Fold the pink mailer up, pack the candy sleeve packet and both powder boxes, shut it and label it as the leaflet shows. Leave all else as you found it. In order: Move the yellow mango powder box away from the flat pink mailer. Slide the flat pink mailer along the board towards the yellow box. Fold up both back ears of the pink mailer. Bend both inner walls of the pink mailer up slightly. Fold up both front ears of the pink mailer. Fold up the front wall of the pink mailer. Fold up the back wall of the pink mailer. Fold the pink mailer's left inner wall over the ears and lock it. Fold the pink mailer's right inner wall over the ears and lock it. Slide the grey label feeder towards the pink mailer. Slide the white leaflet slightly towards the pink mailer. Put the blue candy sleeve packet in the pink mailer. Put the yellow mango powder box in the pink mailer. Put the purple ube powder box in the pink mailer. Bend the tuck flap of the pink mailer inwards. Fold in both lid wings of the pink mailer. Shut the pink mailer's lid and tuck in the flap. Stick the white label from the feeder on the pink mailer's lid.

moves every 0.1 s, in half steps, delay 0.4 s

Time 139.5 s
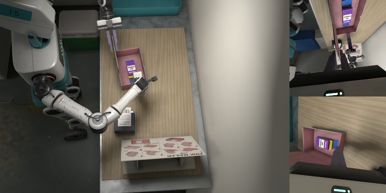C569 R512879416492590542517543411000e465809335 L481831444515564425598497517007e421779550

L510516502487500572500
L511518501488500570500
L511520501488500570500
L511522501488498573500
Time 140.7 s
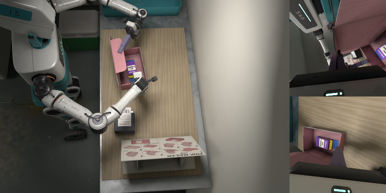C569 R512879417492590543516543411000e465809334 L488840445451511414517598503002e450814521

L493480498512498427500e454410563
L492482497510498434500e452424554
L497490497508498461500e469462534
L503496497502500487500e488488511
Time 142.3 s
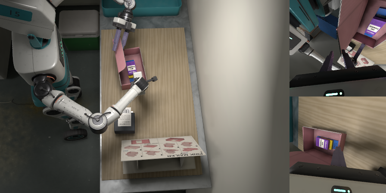C569 R512879417492590543517543411000e465809334 L485834444472548417575565513036e439792537

R494456476491528505500 L527470551514512506500
R489466458484548512500e480460478 L513484526508508503500
R487474444479564519500 L505496509
R485476438478572520500 L500500503
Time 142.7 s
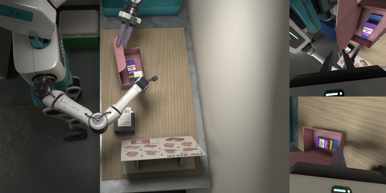C569 R512877416492591541514542410000e465809334 L491829453465553423573567513036e442791532

R482476435476574519500
R479476438476572519500 L497502503503500497500
R479476447479570519500 L494504511509502492500
R470478467484564512500 L480510534527508473500
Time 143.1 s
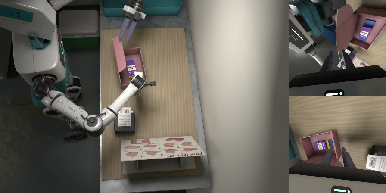C569 R510869406498595532474530408036e462801330 L493826458460556428572568513036e447791522

R462480485487558506500 L466516558543514455500
R456480494488554505500 L458514570552516444500
R456480496490552504500e489474497 L458514573554518443500
R459482497490550504500 L461514570552518447500
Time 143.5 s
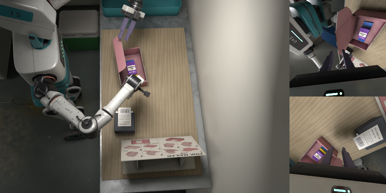C569 R505864394498598517427510432036e457795326 L492827460462562431576564515036e446789524

R465484497490546504500 L463522563548516454500
R479490498494528503500 L463552542530510473500
R493498501499510501500 L465576518510504491500
R500502500 L480558505
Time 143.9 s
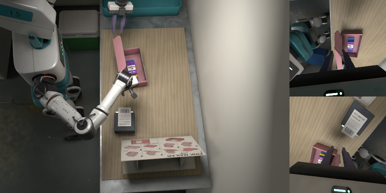C569 R496859392501600509406504466036e454791324 L483829475488593465596520521036e429771535

L493522501e500500500
hold
hold
R496500520 L501530501507500499500
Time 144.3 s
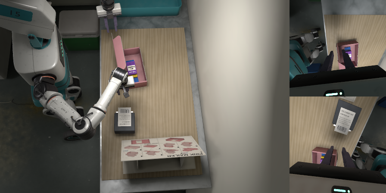C569 R492858392501600505402502483036e453788324 L476841483504598483598499517036e417765542

R493500536500500497500 L500562503514500498500
R491500541 L500574503517500498500
R493500536502502496500 L501566501514500498500
R495500524 L500540500510500499500
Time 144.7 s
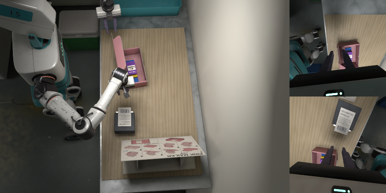C569 R492858392501600506402502483036e453788324 L476842483504599483598499517036e417765542

L500514500
hold
hold
R500502500500500500464 L500500500500500500464
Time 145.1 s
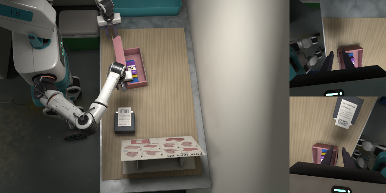C569 R490858400503600506402504483036e456786328 L476857483505600495598496517036e422765538

hold
hold
hold
hold
hold
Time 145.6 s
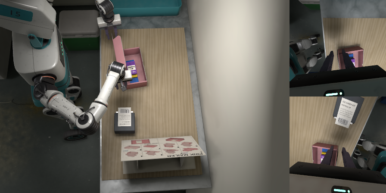C569 R490858401504600506402504483036e456786329 L476858483505600496598496517036e423765537

hold
hold
R503498503500486500500 L501498501500514500500
R505498509499460499500 L504498502501540499500
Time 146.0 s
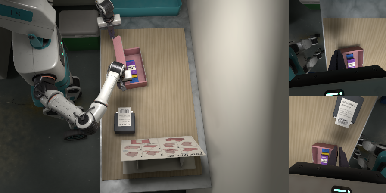C569 R490858401504600506402504483003e456786329 L476858483505600496598496517002e423765537

R503498516497442500500 L506500503501558501500
R503498519499436501500 L507500499501562501500
R503500521497436503500e519498526 L507500496500564503500
R503500524498436504500e521496532 L507500493500564506500
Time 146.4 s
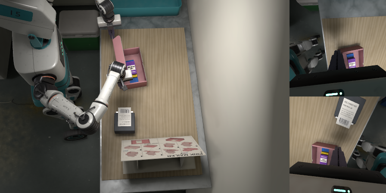C569 R490858401503600506403504475002e457786329 L476857483504600496600496509002e423765537

R501500528498436504500 L506500489500564506500
R498500531500436503500 L504500486500562503500
R493500531499436501500 L501500483499562501500
R489500532500438500500 L498500480500562500500
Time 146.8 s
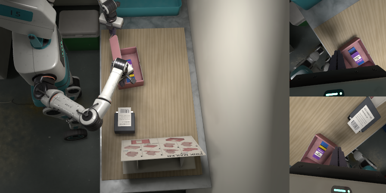C569 R491858405499600504425502434002e460787333 L478858483500600496593498463002e426770538

R486502535500438503500 L495502480500562503500e516508485
R483502537500438506500 L491502478498562507500e518512484
R480508537501442516500 L490508480495560515500e525522483
R478514536500446527500 L487514482490554525500
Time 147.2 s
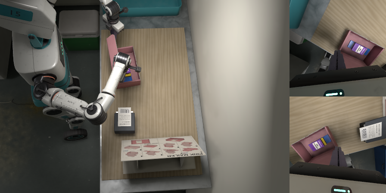C569 R490858411495600502465500406002e464788340 L478858481496600497566500425002e430774537

R482526530498460540500 L488524492488538538500
R488536522495482551500 L490536504488518552500
R492542512490500558500 L492542512490500558500
R497544506483512556500 L494544517496488558500
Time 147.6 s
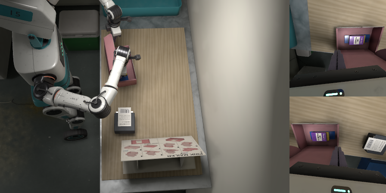C569 R487859419487599498509499400002e469790348 L476859476487599497525501403002e435777534

R497534500485514540500 L495534515501486543500
R499516499492508518500 L495514507502492520500
R499504499
L497498500
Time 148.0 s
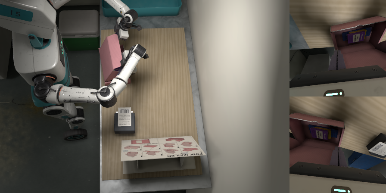C569 R484866423451586491520501402002e475800365 L475866477451587491516498401002e445791526

hold
R500502500500502500518
hold
hold
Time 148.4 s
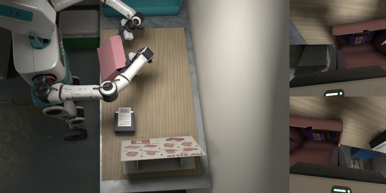C569 R484870423440579489516498401002e477807374 L474870479440579488521501402002e450800521

hold
hold
hold
R514508501
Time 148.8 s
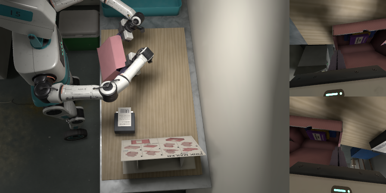C569 R484870423440579489515498401002e477807374 L474870479440579488521502402002e450800521

R541526503497500500500
R546530482497500500530
R531516442
R511502428507502493500
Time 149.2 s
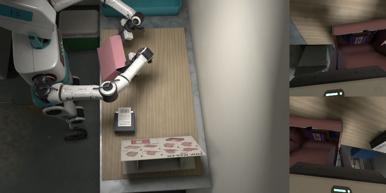C569 R484870423440579489515498401020e477807373 L474870479440579488521501402002e450800521

R490498450519504483500
R476496476527506476500
R467494484531508472500e459474362
R463492480537510469500
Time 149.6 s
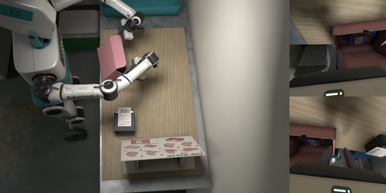C569 R492874416440579489515497401050e477810376 L474870479440579489521502402002e450800521

R454490479541510468500
R443490484543510467500
R428490492544508468500
R415490496543504469500
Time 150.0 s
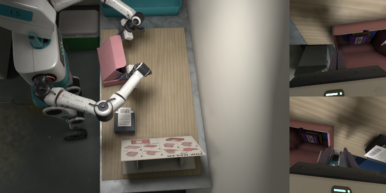C569 R486874410456589509511516402050e472805348 L474870479440579489521502402002e450800521

R422492512535502476500
R446496541520502487500
R469504564510500496500
R484508577
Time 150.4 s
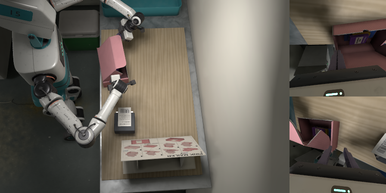C569 R473871407481589541512544411050e451807318 L474870479440579489521502402002e450800521

R493510566e560492543
R505514536
R514518512
R508526503
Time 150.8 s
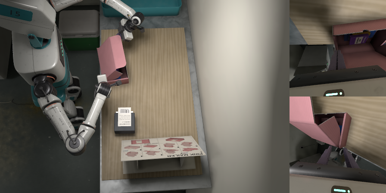C569 R462871416490584553516554418050e440810309 L474870479440579488521502402002e450800521

R506524500
R509520498
hold
hold
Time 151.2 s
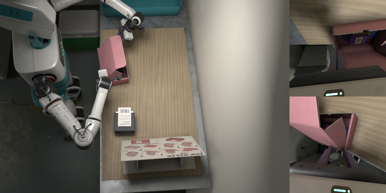C569 R463874424489584554516555418050e449809316 L474870479440579489521502402002e450800521

L499500499500500503518
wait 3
L501502499
hold
L513510505
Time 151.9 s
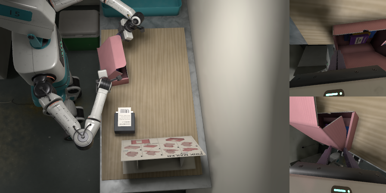C569 R462875424488583554517556419050e449810316 L474870479440579489521502402002e450800521

L533524510501496501500
L537530532
L514516563500500497500
L494492570492514488500
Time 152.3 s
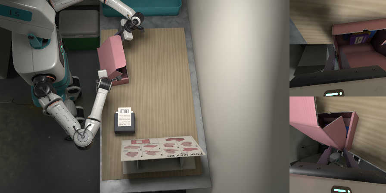C569 R462875424488583554517556419050e449810316 L474870479440579489521502402020e450800520

L489466542476536471500
L491450511464554457500
L494442500461560454500
L494442500461562454540e436460572
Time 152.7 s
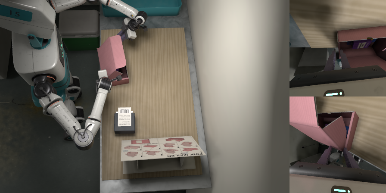C569 R462875424488583554517556419050e449810316 L478874486440579488522502403020e450804520

L493442498463562456540e433474569
L492442497467564454540
L494444500478566452540
L494446500487566450540
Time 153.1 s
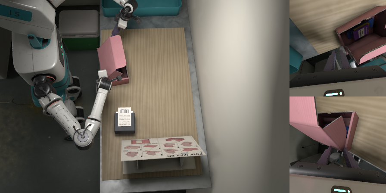C569 R462875424488583554517556419050e449810316 L475864491460591486485479404020e439793538

L494444500488566448534
L494446497490564450500
L495450488490558453500
L503464465492544464500e474500513
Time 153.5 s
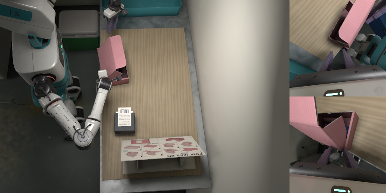C569 R462875424488583554517555418050e449810316 L473851491486597478433475430050e424789552

L513486431497522484500e524482481
L520504406e560474456
L523512398e571478447
L522512399499500501500e568480441
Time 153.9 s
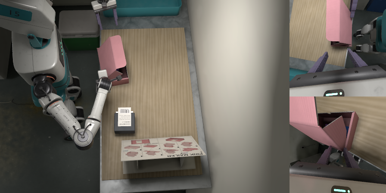C569 R462875424488583554517555418050e449810316 L471839490513595471404504471084e411791561

L522508399e563478435
L523508401e560480429
L525508399e556482425
L518508419
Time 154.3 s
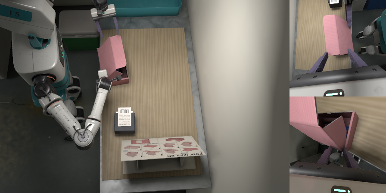C569 R462875424489583554517555418050e449810316 L475838472516594469402511481084e421786553

L509506459
L506502492
hold
hold
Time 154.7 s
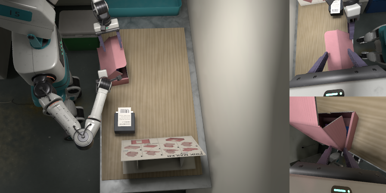C569 R462875424489583554517555418050e449810316 L479839450516594469402510481084e435782538

L503502500
hold
L506504500
hold
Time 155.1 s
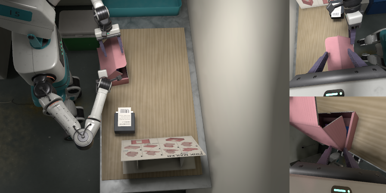C569 R462875424489583554517555418050e449810316 L480840444516593468402511481084e437781533

L504504502
hold
hold
L504522499
L506542500
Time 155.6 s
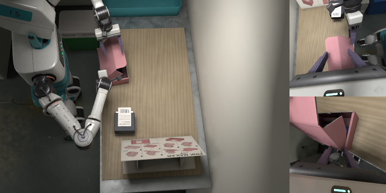C569 R462875424489583554517555418050e449810316 L480840445516593468402511481084e437781534

L513552502
L515554502
L511556501500500503500
L506558500500500508500
L499560499496500517500
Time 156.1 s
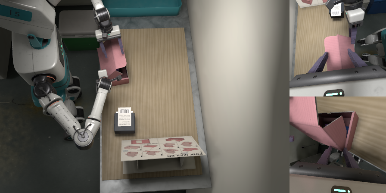C569 R462875424489583554517555418050e449810316 L480844445516593468402511481084e438783534

L493562498496500522500
L487560498496500522500
L485558498496500522500
L494552500494500532500
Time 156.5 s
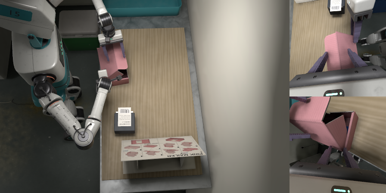C569 R462875424489584553516555418049e450810316 L482856445514594468402508481084e440789534

L510544502494500538500
L527532506498500521500
L541522506501500499500e509508483
L546522509504500486500e505496490
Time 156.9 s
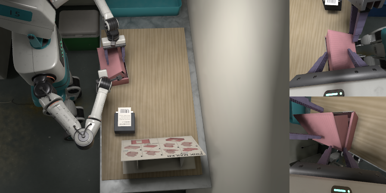C569 R462875424488584553516555418049e450810316 L480868445500594465402493481084e443798533

L549528509502498482500
L538534509502498487500
L524532505
L515522502
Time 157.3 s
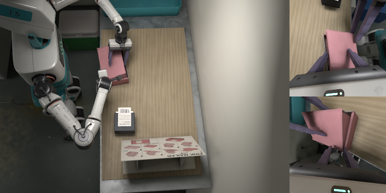C569 R463875424489584554516555418049e450810316 L483875445486592463404478482086e447805529

hold
hold
R509486489 L508472506502500496460
R515460478499498499521 L504440513502500496460
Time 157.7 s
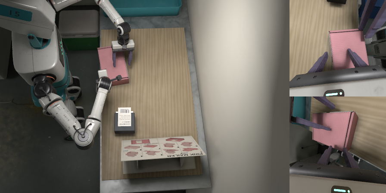C569 R463875424489584554516555418049e450810316 L490880446492593464403485481084e447807528

R527446465497484494500 L481442539505500493460
R538448449496466490500 L459468567506500492500
R553460439496452490500 L452486581507500493500
R561474434496444490500 L452490581509502495460
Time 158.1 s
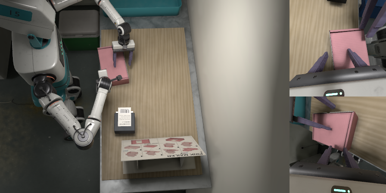C569 R463874423489584553516554417050e449810316 L490879447492593464403485481084e447806528

R564484428498440491500 L454490580509502495460e442482564
R564490428499438493500 L452488581509502495473e438482559
R566500430500440494500e537492534 L451488583509502495500
R569510430503440494500 L455490576509502495500
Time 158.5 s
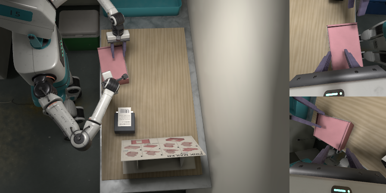C569 R472863413483586548537551422070e447807314 L483870459498595468402492481045e439799540

R567518428504440496500 L472494547
R562526428506440497500 L489500515503500500500
R557536426508440500500 L500502500
R550540430508446500500
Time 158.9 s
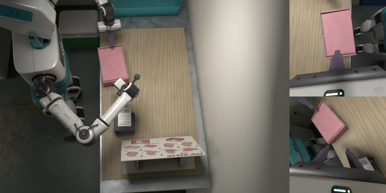C569 R486861397468587538570548447070e454806320 L473868477503596474402498481000e425796554

R529528458506466500500
hold
R500504497
hold
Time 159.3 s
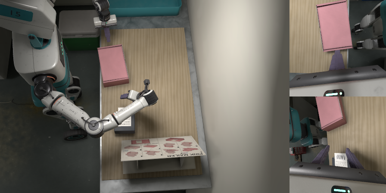C569 R500865382455585526586550486070e463808331 L469867483505597476402500482000e419796558

hold
hold
L499500499
L497498500
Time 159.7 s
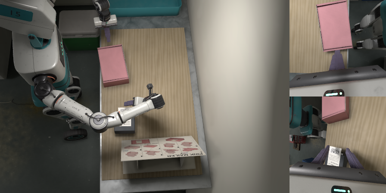C569 R503869377451584521586550501070e466810336 L469867483504597476402500482000e420796557

hold
hold
hold
R492522500500500500472
R483540502
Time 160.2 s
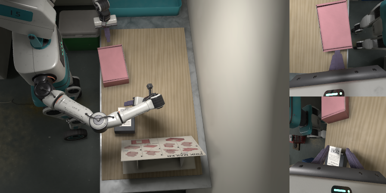C569 R503869376451585521587550500070e466810336 L469867483504597476402500482000e420796557

R482540501
R483532499
R486526499
R487524501500502500460
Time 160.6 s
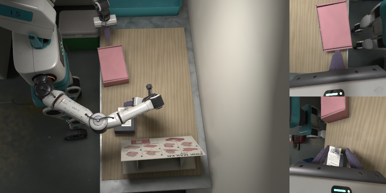C569 R502872376451585521587550500070e466811335 L469867483504597476402500482000e419796558

R492510500500502500460
R489498497497500503479
R496502490497500500500
hold
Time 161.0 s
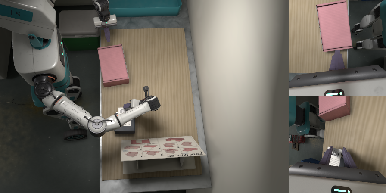C569 R499879377452585521587549500032e464814332 L469867483504597476402500482000e419796558

hold
R502510490
R502508490
R505500490
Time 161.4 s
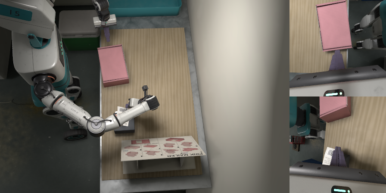C569 R498878378451584522586550500000e463814331 L469867483505597476402500482000e419796558

R505490490
R502476493
R500462497
R500454497
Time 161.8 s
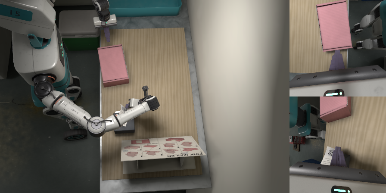C569 R497877377450584522586551499000e463814331 L469867483504597476402500482000e419796558

R502448496
R499440496e500472500
R497438506500506503500e497468500
R488454549501526510500e504486504
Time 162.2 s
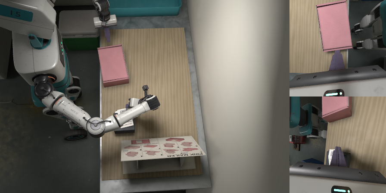C569 R498871376451585521587550499000e463812330 L469867483504597476402500482000e419796557

R480472594503544519500e504504504
R476482616506552522500e499508499
R477484621507556523500
R477484621510556523500
